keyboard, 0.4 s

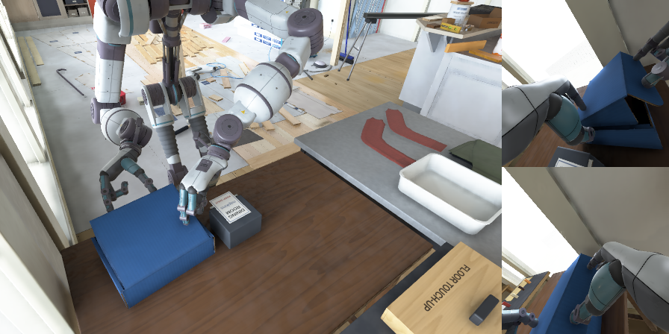R -329 610 631, 58 39 -71, -78 1 -63, 72, tips 21 -5 153, 21 121 155, 8 55 93. L -146 627 587, -12 95 -28, 38 31 87, 27, tips 21 -25 153, 22 -91 155, 9 -54 93. Base. Camera 736, 2 61 79, 100 -3 0

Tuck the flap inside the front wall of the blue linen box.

R> d5 f5 s5 k1 x1 L> f1 x1
